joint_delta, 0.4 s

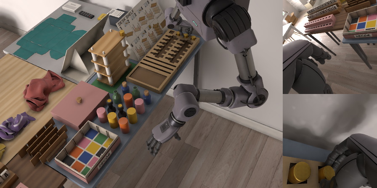R joints -40 34 49 46 -57 142, -205 -597 50, -2 14 -99, -99 -11 0, 26, tips 15 27 124, 22 68 125, 5 68 125, -11 40 65, -27 38 59. L joints -22 12 136 8 -81 0, 333 301 322, -6 7 -100, -99 13 7, 96, tips 15 12 123, 26 -105 124, 5 -106 125, -16 -106 122, -40 -102 103. Torso joints 724. Base. Camera 564 931 1377, -17 -65 -75, -93 35 -9

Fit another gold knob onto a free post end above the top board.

R500500500500500500482t501515496i499492498m500492498r500500496l500500496 Lt500500500 B500500500
